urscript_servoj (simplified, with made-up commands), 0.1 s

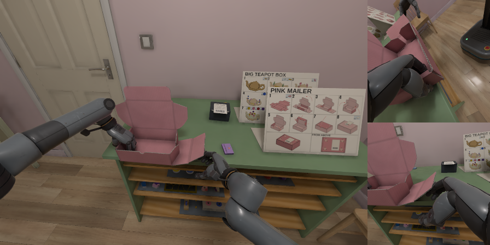R joints 3 42 -37 131 -4 -51 95, 521 -80 846, 35 62 -70, 93 -32 18, 55, tips 17 11 124, 27 82 125, 6 82 124, -16 83 121. L joints 66 54 -60 68 109 -80 -75, 636 254 819, 2 15 -99, 12 98 15, 4, tips 13 -36 122, 24 -55 123, 6 -58 122, -14 -58 120. Torso joints 548. Base. Camera 136 -4 1321, 82 -2 -57, -3 -100 0
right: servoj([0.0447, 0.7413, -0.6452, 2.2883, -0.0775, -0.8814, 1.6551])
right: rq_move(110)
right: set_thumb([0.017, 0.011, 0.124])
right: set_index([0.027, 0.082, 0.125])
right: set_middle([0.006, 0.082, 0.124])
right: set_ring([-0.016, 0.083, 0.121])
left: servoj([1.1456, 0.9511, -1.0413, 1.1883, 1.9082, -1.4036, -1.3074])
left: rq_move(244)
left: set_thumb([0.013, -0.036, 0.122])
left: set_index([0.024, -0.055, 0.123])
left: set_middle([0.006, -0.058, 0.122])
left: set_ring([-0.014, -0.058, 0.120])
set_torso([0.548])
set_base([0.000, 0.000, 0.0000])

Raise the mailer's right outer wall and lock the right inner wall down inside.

right: servoj([0.2216, 0.8170, -0.6537, 2.3018, 0.1713, -0.9191, 1.5690])
right: rq_move(109)
right: set_index([0.027, 0.083, 0.124])
right: set_ring([-0.015, 0.082, 0.121])
left: servoj([1.1395, 0.9405, -1.0478, 1.1774, 1.9031, -1.3981, -1.3170])
left: rq_move(255)
left: set_thumb([0.019, -0.063, 0.110])
left: set_index([0.023, -0.042, 0.118])
left: set_middle([0.006, -0.054, 0.121])
left: set_ring([-0.014, -0.056, 0.119])
set_base([0.000, 0.000, -0.0003])
